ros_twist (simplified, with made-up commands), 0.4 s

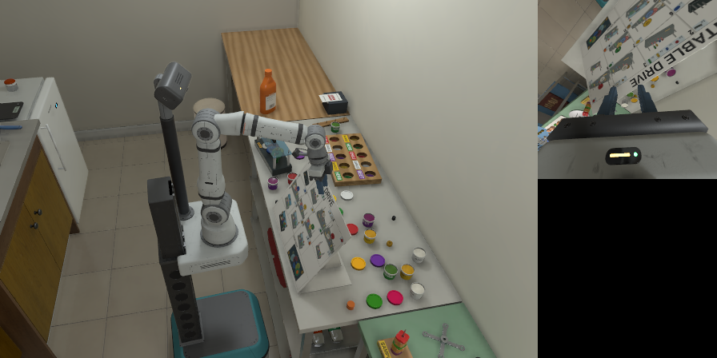R 448 -148 385, 18 -13 -97, 60 80 0, 37. Base. Camera -36 -1204 1462, 19 72 -67, 97 -24 1

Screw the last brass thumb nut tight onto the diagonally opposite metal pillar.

twist: {linear: {x: 0.001, y: 0.001, z: -0.001}, angular: {x: 0.00, y: 0.00, z: 0.00}}
gripper: {position: 0.037}
cmd_vel: {linear: {x: 0.051, y: 0.001}, angular: {z: -0.109}}
